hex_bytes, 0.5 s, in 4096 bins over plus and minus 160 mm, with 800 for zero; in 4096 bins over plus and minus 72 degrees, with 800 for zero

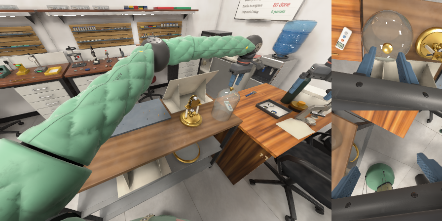R 650 280 427, 0 100 1, 88 0 -47, 110. L 422 333 626, 0 100 0, -96 0 -29, 40. Base. Head 4 41. Camera 602, -1 66 75, 100 1 0

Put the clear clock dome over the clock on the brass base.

8017FA7FF800800800000811807895800800800A9E800800800800800
